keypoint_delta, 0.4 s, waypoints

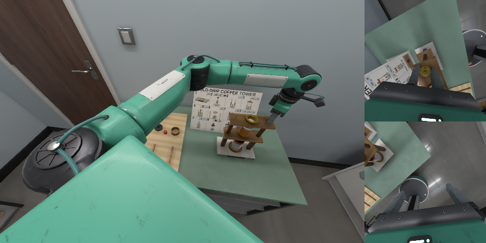R 510 328 68, 0 100 0, 78 0 -62, 110. L 413 439 391, 1 100 -1, -68 0 -74, 28. Base. Head 38 49. Camera 1476, 0 76 66, 100 0 0

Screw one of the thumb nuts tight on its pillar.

R500500500499500500499500500 L499500500492500488509500513 B500500500
